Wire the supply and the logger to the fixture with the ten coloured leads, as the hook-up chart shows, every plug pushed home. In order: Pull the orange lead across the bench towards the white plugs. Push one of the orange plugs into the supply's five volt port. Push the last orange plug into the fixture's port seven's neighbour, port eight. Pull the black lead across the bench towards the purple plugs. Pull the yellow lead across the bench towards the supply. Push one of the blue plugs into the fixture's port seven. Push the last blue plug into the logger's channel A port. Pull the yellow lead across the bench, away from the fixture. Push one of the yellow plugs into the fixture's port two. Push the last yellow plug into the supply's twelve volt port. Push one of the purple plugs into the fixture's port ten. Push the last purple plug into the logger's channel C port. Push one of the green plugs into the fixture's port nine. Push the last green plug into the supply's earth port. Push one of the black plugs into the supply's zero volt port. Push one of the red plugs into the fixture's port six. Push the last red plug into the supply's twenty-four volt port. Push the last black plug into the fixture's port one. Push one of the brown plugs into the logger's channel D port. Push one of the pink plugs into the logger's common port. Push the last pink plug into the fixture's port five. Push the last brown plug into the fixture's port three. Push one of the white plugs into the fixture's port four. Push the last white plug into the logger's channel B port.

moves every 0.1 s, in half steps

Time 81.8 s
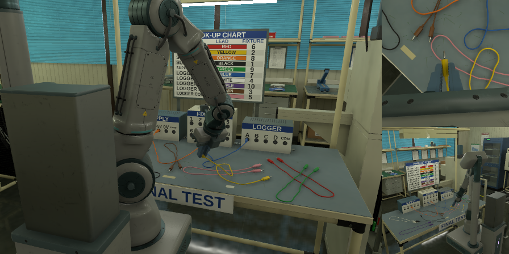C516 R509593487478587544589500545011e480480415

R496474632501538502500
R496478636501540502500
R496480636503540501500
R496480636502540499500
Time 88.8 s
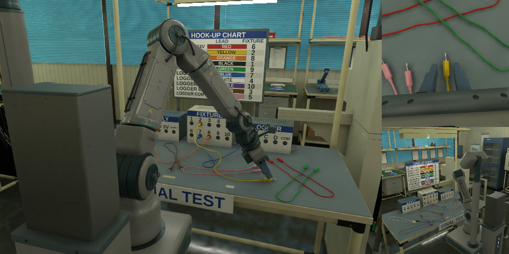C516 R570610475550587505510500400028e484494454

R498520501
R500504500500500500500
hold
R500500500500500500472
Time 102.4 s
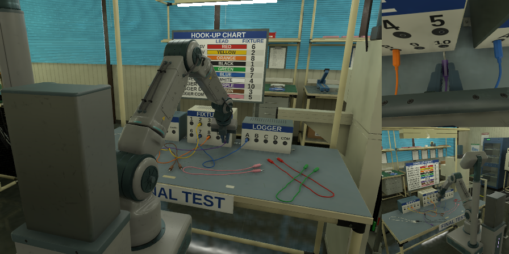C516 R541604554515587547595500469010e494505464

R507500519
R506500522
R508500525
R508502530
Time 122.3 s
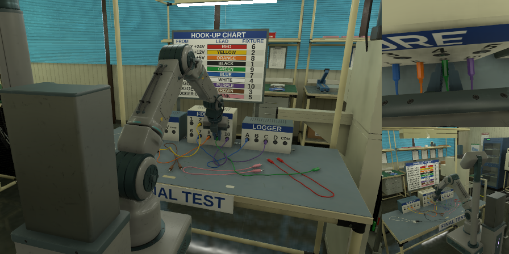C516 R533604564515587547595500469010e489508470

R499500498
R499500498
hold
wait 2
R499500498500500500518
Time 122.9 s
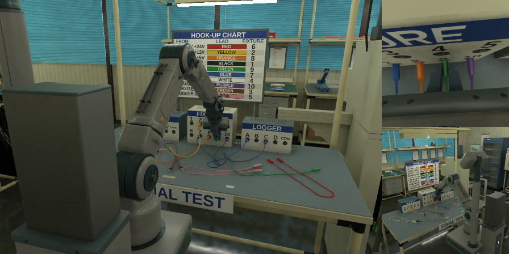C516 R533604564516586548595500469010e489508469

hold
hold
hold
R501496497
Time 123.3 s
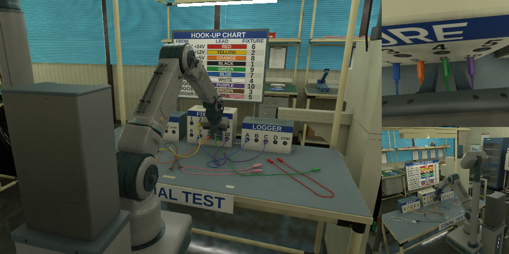C516 R533604564516586548595500469028e489508469

R497478483
R499458466500502500500
R523454445500508500500
R558464432500516500500e500468461
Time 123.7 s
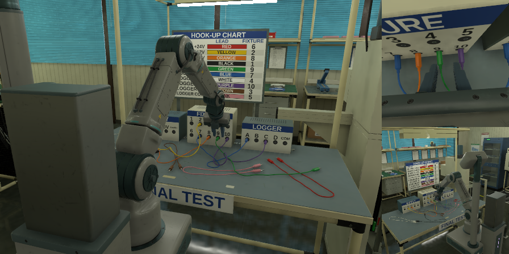C516 R535597555518586547594500465028e488502463

R589482427500522500500e514480469
R604494428500524500500e526492478
R614502429498526501500
R616504428498526501500
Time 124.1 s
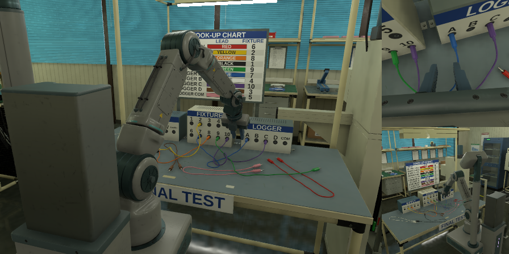C516 R557595540525587543586500449028e492499458

R614504429500526500500
R614502429500526500500
R614500429500526500500
R614502429500526500500
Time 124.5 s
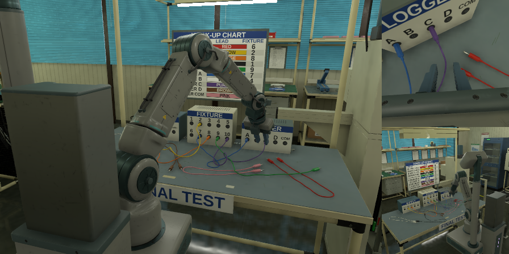C516 R580596526532587538575500434028e501501455

R614504429499526498500
R614502429499528498500
R612502430500526500500
R614502429500526500500
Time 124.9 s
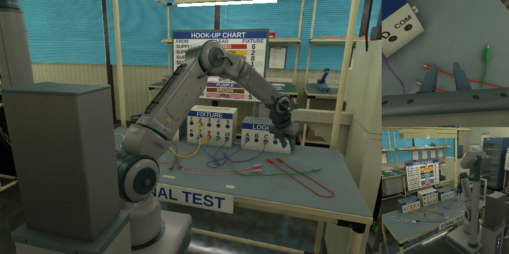C516 R603596511539587531562500421028e510507454

R614504429500526500500
R605506434500526500500
R577520450500518500500
R545534469499510498500
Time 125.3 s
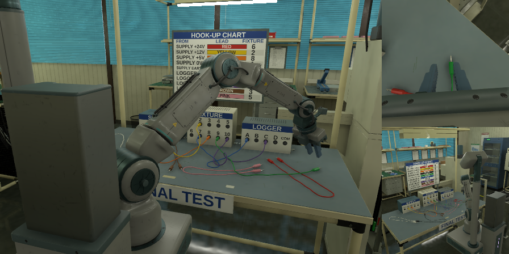C516 R622600499543587524549500413028e521515453

R517528490
R505510497
R500500500502502499500
hold
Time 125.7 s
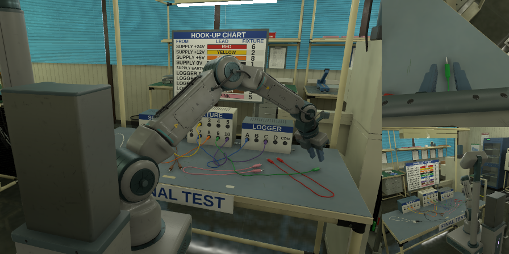C516 R624602498544587524548500412028e523517453

R498500501500500500500
R500502500
R500522496500502500500
R498546492
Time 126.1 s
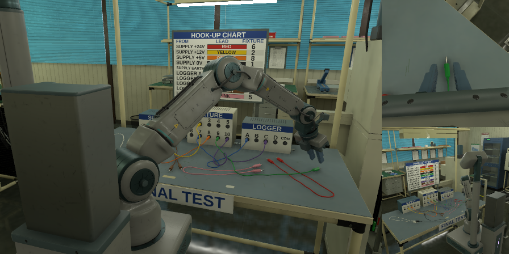C516 R623605497544587523547500412028e523518454

R496556493499502503500
R498548497
R499528498
R500510500
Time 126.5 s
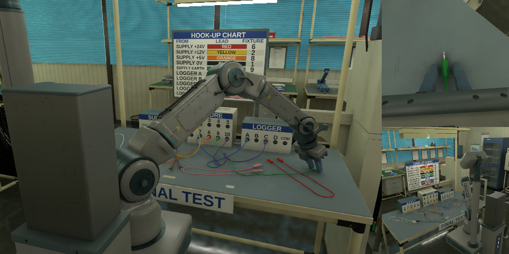C516 R623613497543587523547500412028e525521454

hold
R498500501500500500472
hold
hold
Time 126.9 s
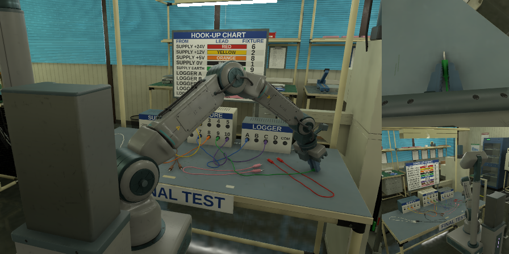C516 R623613497543587523547500412010e525521454

hold
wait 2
R500472500
R500442500
R492410502
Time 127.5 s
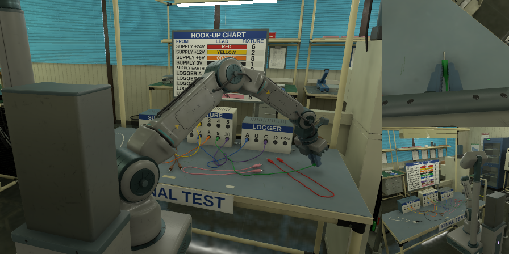C516 R623605497543587523547500412010e524519454

R477402504500498500500
R443410510500492500500
R410428516500486500500
R388446522500484500500
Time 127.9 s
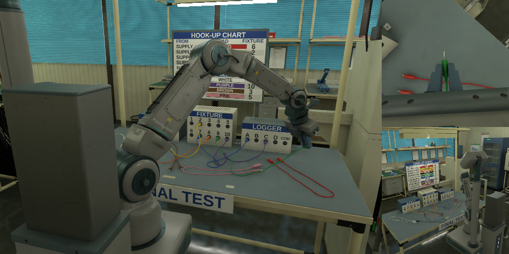C516 R609588499542587526552500415010e513506450

R382456525498484501500e415436485
R381466530498484501500e418448486
R380474540500482500500
R381484546500482500500
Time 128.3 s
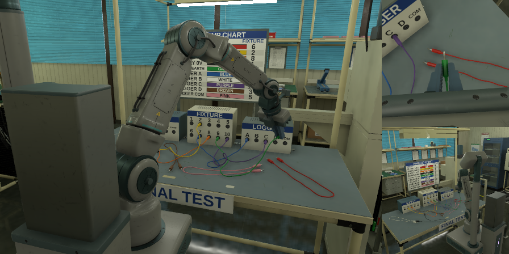C516 R585582506539587531562500422010e496494446

R383492554500482500500
R384498558498484501500
R385500560498484501500
R384500558500482500500
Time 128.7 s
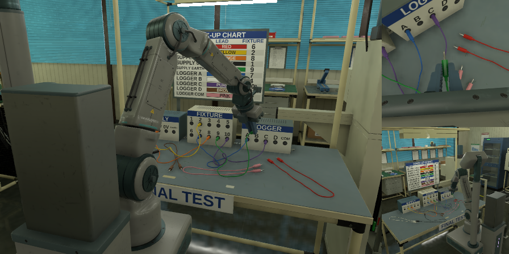C516 R561581518535587535571499430010e484490445

R385502560501482502500
R385502560501482502500
R386500559500482500500
R385500557500482500500
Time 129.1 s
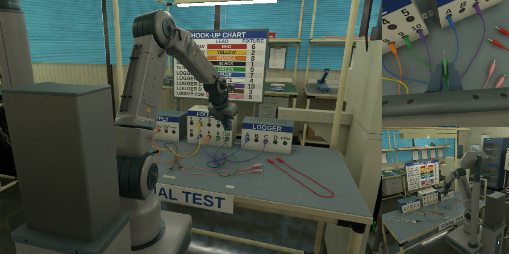C516 R537581531530587539580500439010e475488445

R384500558500482500500
R385502560500482500500
R385502560501482502500
R386506562501484502500
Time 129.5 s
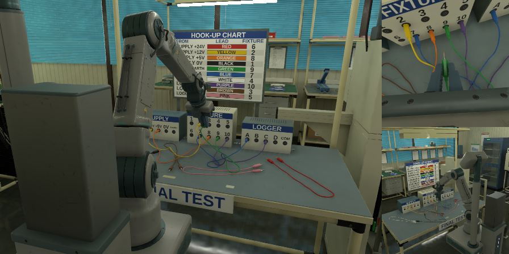C516 R514582543525587543587500450010e468488448

R390512566500484500500
R396520572500484500500
R401528576500484500500
R405536579501484502500
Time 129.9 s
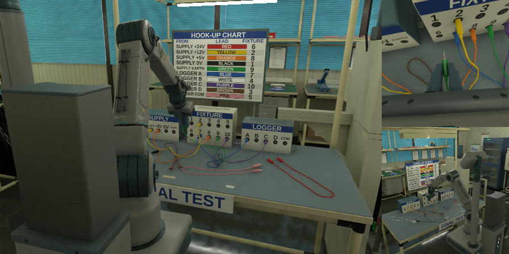C516 R493586558520587545592500460010e461493456

R408542581501484502500
R420548577500486500500
R431552568500488500500
R455554547503492501500
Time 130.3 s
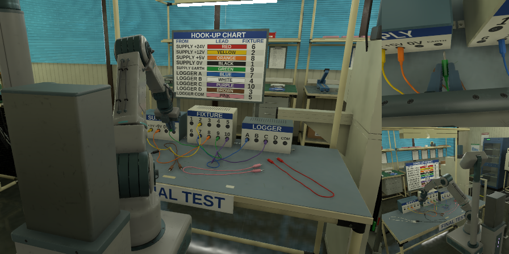C516 R477597573516587546595500469010e455502469

R485550525503496501500
R499530510
R501512502
hold
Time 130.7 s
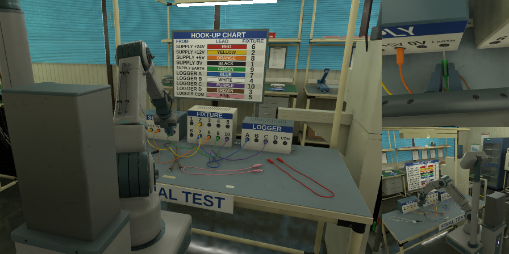C516 R476602575515587548595500470010e455507473

hold
hold
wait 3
R503498505500502500500
R506498510
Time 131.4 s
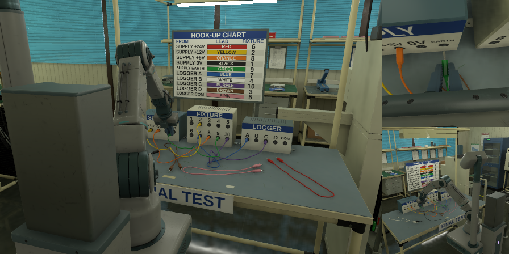C516 R476602576515587547595500469010e455507473

R507500517500502500500
R509500520
R509500523
R508500525
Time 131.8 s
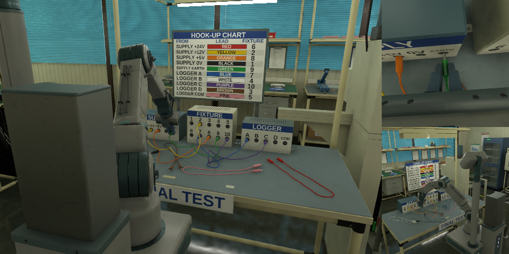C516 R478602579515587547595500468010e456509476

R510500529
R510500529
R508500525
R507500519
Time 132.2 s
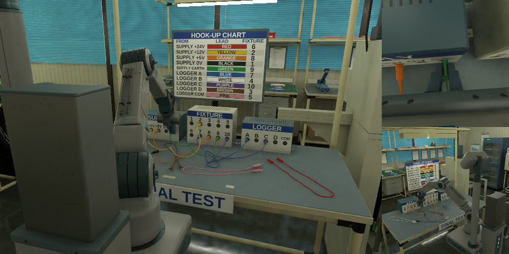C516 R479602582515588545595500468010e457512478

R501500506
R498500497
R499498494
R500498496
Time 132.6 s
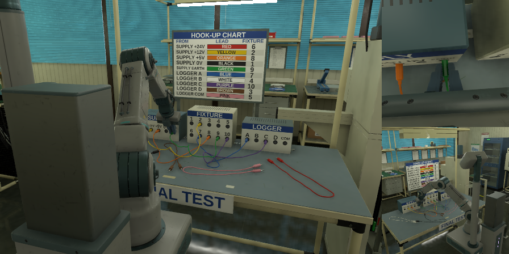C516 R479602582516587547595500468010e456511477

hold
hold
hold
hold
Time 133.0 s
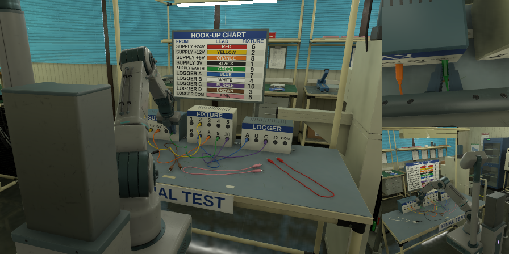C516 R479602582516587547595500469010e456511477

hold
hold
hold
hold
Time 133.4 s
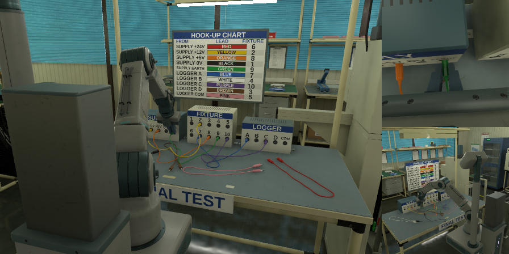C516 R479602582516587548595500469010e456511477

hold
hold
hold
hold
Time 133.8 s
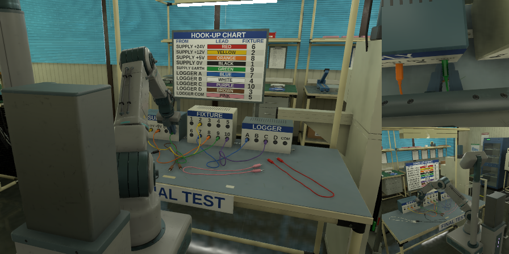C516 R479602582516587548595500469010e456511477

hold
R500498496500500500518
hold
hold
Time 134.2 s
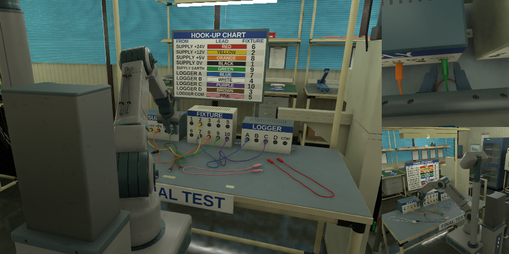C516 R479602582516587548595500469028e456511477

hold
R498496497
R495480484
R488462468500502500500
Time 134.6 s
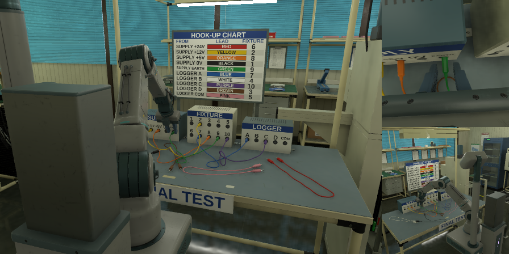C516 R478600580516587548595500468028e456509476

R476458440500512500500
R462468418500522500500
R451488399499532498500
R447504392499540498500
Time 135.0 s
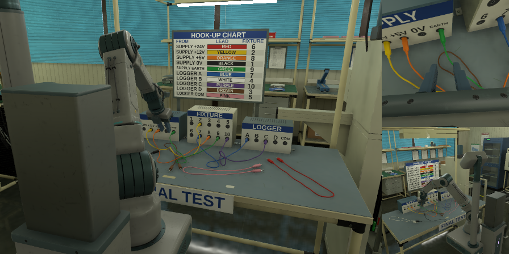C516 R470595562524586544588500453028e445500464

R445514389497544499500e393486435
R449518396498544501500
R463530424500532500500
R479540456499518498500
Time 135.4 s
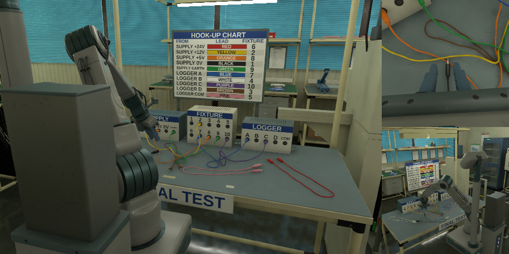C516 R461599544534587537573501432028e427498452

R493532483499508498500
R497512495
hold
hold
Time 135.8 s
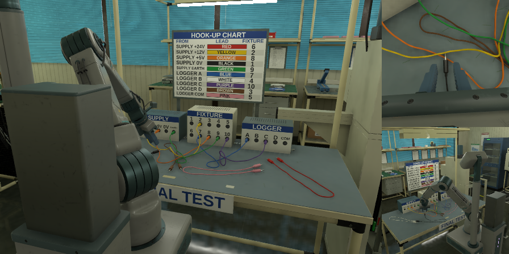C516 R460602543535586536572500430028e424500452

R496520498498504501495
R493538492498508501494
R493550492500508500500
R498544497
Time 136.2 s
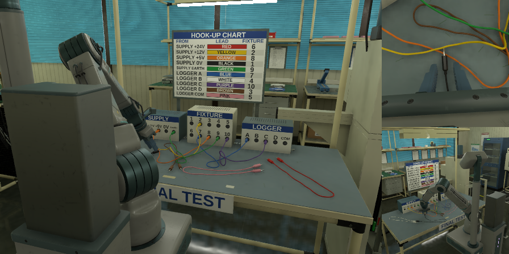C516 R459609542537587534568500427024e421503455

R508532507500502500500
R515520514
R512508512
R505502504
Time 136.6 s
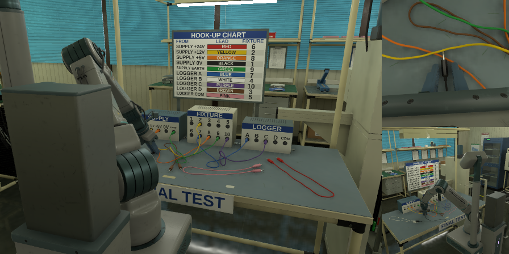C516 R461613544537587533568499427022e420506459

hold
hold
R500500500500500500478
hold
hold
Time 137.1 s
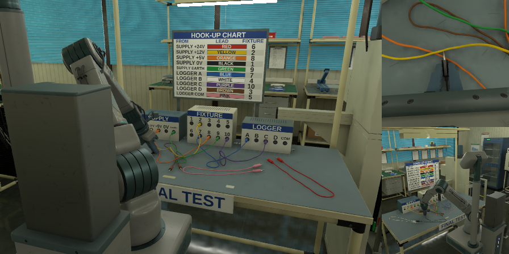C516 R461613544537587534568500427010e421506459

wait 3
R486496487
R472490472
R467466468
R473440474
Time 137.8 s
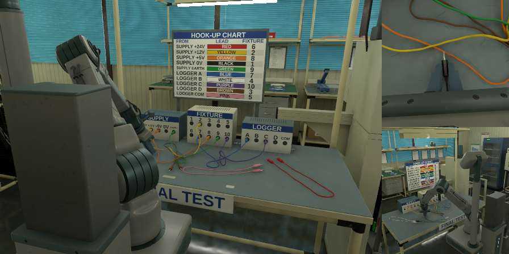C516 R457610540537587534568500427010e418504454

R485416497500494500500
R497412523500488500500
R516438567498476501500
R527474602498464501500
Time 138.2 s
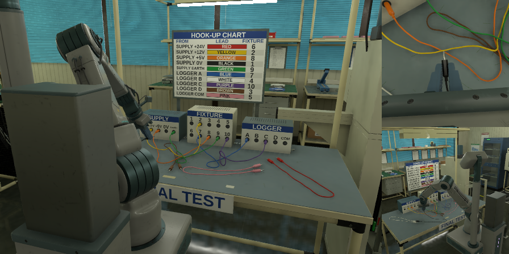C516 R455595544533587537574500433010e425497449

R535498623500458500500
R535506623501456502500
R533512617501458502500
R534522605501464502500
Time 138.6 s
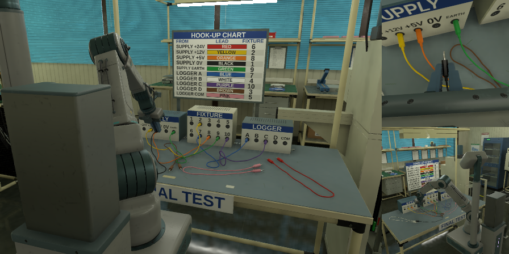C516 R463595569521587544591499458010e440503466

R522536573503476501500
R510544538
R501532513
hold
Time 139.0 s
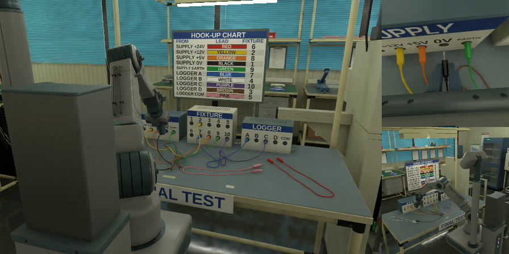C516 R466602579516587547595500468010e447509474

hold
hold
R504502502
R507500508
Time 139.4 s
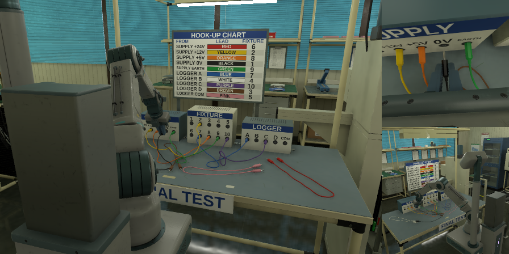C516 R466602579516587547595500468010e447510475

R509500516
R508500521
R509500523
R510500524
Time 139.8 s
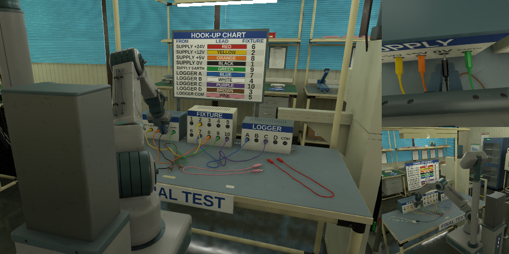C516 R468602583516587546595500468010e448512477

R511500526
R511500526
R508500521
R505500513
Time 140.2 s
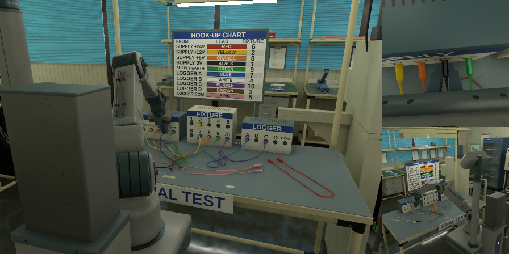C516 R468602585516588545595500468010e449515480

R502500503
R499500494
R498500492
R499500494500500500500
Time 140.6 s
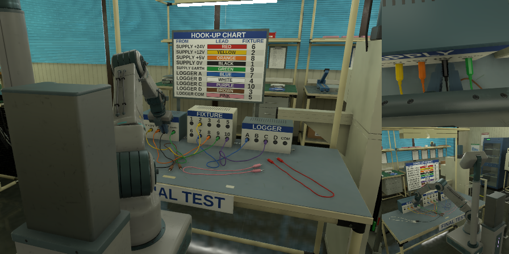C516 R468602585516587547595500468010e449514479

hold
hold
R501500495498500501518
hold
hold
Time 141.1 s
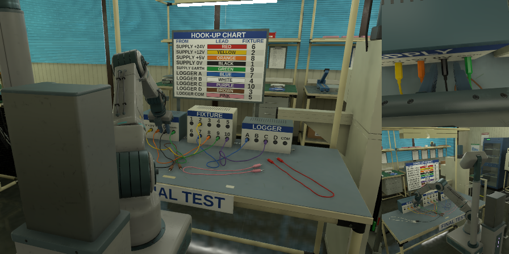C516 R469602585515587547595500468028e450514479

hold
R497488490
R492466475
R506444459500498500500
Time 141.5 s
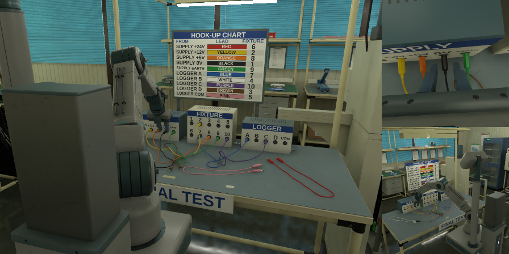C516 R467598581515587546595500468028e449511476

R536434447500494500500
R572436442500490500500
R596442442500484500500
R610454443500482500500
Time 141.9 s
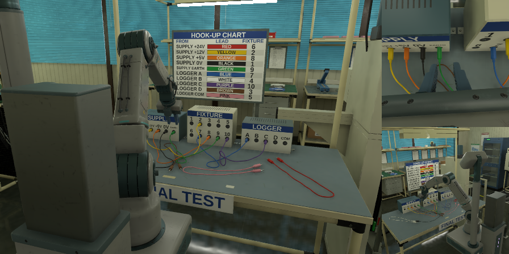C516 R483586570511587548597500477028e459499465

R617468443500482500500
R619480442500482500500
R621492441499482498500
R622500438499482498500
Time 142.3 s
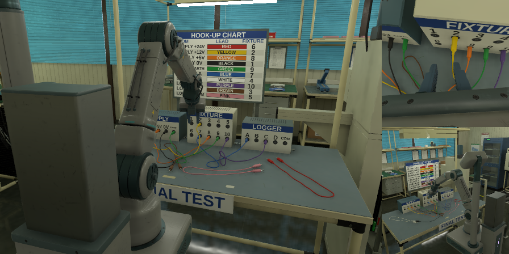C516 R507582557506587549599500489028e476493455

R620502439500482500500
R622504438500480500500e571502468
R623504440500480500500
R621504441500480500500
